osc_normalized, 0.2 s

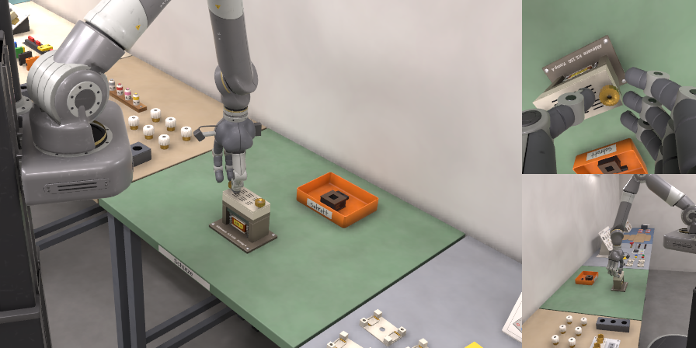R 440 253 135, 0 0 -100, 0 100 0, 33, tips 0 -29 176, 30 27 178, 0 27 178, -30 27 178. Base. Camera 62 -1297 1123, 24 82 -52, 97 -25 4

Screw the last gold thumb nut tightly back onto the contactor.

[0.005, -0.001, 0.001, 0.000, -0.001, 0.709, 0.56, 0.000, 0.000, 0.000, 0.000, 0.000, 0.000, 0.000, 0.000, 0.000, 0.000, 0.000, 0.000, 0.000, 0.000, 0.000]
